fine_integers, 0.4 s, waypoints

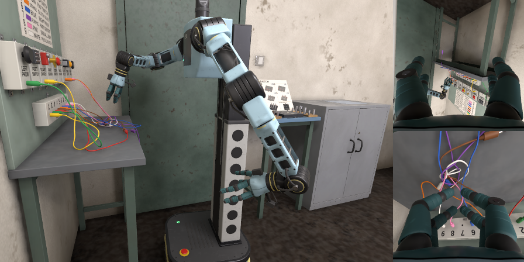R 480 -192 972, 36 -4 -93, 8 100 -1, 10, tips 19 -15 129, 19 11 128, -19 10 128, -19 -10 128. L 3 365 724, 64 -67 -39, 68 72 -12, 112, tips 19 66 131, 19 -66 131, -19 -66 131, -19 66 131. Base. Camera 290 1053 1101, -20 -95 -24, -98 20 2
47966,-19211,97247,1039,27721,-324,984,1876,-1454,12900,1857,1150,12831,-1857,1029,12802,-1857,-964,12796,302,36519,72403,6664,19088,-6087,11170,1857,6604,13107,1857,-6609,13104,-1857,-6609,13104,-1857,6606,13105,0,0,0

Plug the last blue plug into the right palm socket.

54701,-21938,93804,-2078,28173,363,2079,1876,-1821,13117,1857,1875,13155,-1857,1858,13151,-1857,-1823,13130,307,36542,72385,6672,19091,-6078,11170,1857,6611,13104,1857,-6607,13105,-1857,-6607,13105,-1857,6615,13101,-1,2,1
